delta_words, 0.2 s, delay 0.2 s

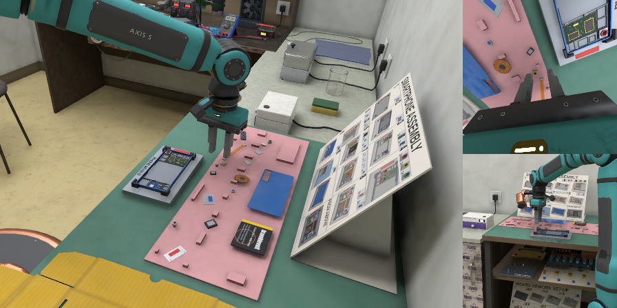R 13 475 730, 0 100 0, -89 0 46, 30. Camera 523, 5 55 83, 100 -9 0

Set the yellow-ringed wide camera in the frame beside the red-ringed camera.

R right 12 down 1 near 1 cw 9
